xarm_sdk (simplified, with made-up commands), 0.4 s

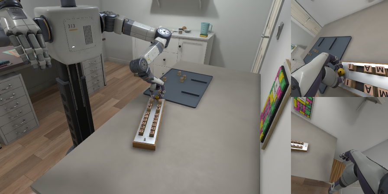R 470 -328 1261, 0 0 -100, 100 0 0, 96, tips 15 -12 123, 21 106 124, 4 106 125, -13 107 122, -28 104 102. L 480 212 915, 0 -1 -100, -35 -94 1, 26, tips 15 -27 124, 24 -68 125, 6 -67 126, -10 -40 66, -21 -39 59. Base. Camera 1046 -487 1434, -59 63 -50, 73 69 1
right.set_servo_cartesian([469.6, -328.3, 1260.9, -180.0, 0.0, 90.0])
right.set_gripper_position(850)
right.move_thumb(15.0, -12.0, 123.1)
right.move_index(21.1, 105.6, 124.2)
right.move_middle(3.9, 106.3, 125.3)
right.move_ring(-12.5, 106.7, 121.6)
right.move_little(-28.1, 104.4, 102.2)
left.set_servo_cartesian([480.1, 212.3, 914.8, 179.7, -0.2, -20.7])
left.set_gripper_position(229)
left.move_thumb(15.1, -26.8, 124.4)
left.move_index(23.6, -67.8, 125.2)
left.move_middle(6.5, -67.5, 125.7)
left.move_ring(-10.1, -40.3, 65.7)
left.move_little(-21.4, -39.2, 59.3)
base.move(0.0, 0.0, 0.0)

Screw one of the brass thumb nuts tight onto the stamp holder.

right.set_servo_cartesian([469.3, -327.9, 1261.4, -180.0, 0.0, 90.0])
left.set_servo_cartesian([479.4, 212.8, 915.2, 179.9, -0.2, -29.4])
left.set_gripper_position(47)
left.move_thumb(15.1, -33.4, 124.5)
left.move_index(23.7, -64.4, 125.3)
left.move_middle(6.6, -62.2, 124.5)
left.move_ring(-10.1, -40.3, 66.0)
left.move_little(-21.4, -39.2, 59.9)
base.move(0.0, -0.1, 0.0)
